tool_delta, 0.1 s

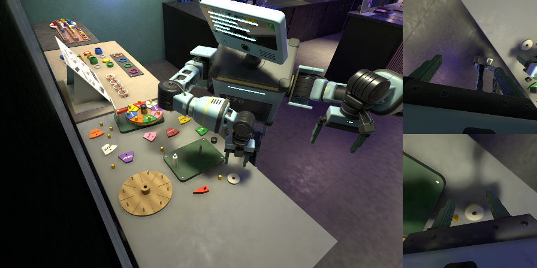R 176 695 631, 0 100 1, 99 0 -15, 64. L 447 475 524, 0 100 0, -95 0 32, 110. Base. Camera 740, 3 65 76, 100 -5 0

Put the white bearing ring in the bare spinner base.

R498500500499500500500 L500500500500500500500 B500500500
